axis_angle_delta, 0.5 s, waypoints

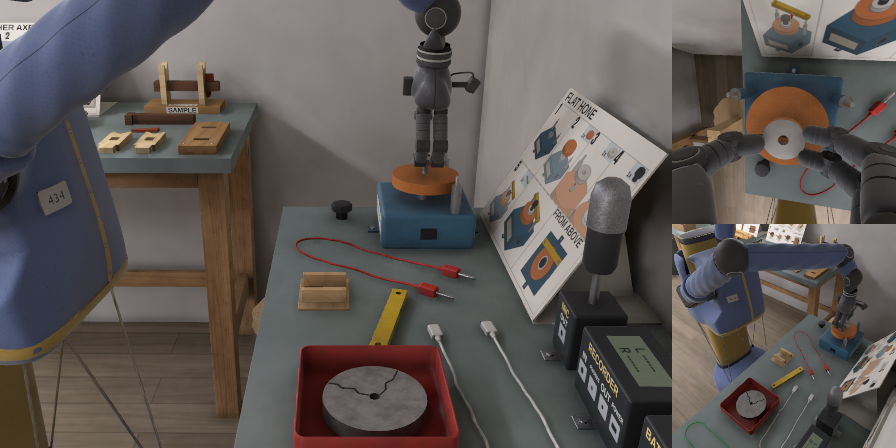R 751 212 149, -3 12 -99, 14 -98 -12, 41, tips 0 -34 159, 15 30 161, -15 28 160. Base. Camera 774 -1031 538, -14 91 -39, 99 15 0

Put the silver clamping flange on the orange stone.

position: 0.0 0.0 -1.0; gripper: 2.6; thumb: 0.0 1.5 -0.7; index: 0.0 -1.2 -0.4; middle: 0.0 -0.9 -0.4
base: 0.0 0.0 0.0
